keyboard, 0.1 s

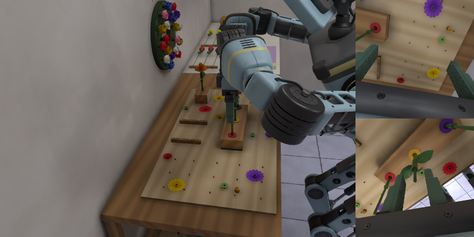R 157 553 1057, 0 100 0, 71 0 71, 31. L 118 503 839, 0 100 1, -26 0 -96, 110. Base. Camera 1545, -5 53 85, 99 10 0

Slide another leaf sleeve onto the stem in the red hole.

R> d3 r12 w4
